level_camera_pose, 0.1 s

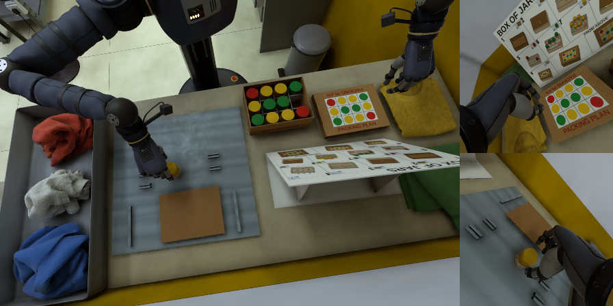R -236 644 142, 1 100 -3, 38 -3 -92, 39, tips 15 9 125, 15 83 126, 6 43 74, -10 40 66, -21 39 60. L 450 579 371, 0 100 0, -15 0 99, 4, tips 15 -33 124, 16 -60 125, 6 -44 74, -10 -40 66, -21 -39 59. Base. Camera 733, -5 96 28, 100 6 0
R441661285501600497538497408039t500500500i500500500m500500500r500500500l500500500 L612645343500600500485500599004t500500500i500500500m500500500r500500500l500500500 B500500500

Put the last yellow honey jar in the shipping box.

R441665286501600497538497408026t500510500i500489500r500500499l499500499 Lm500500499
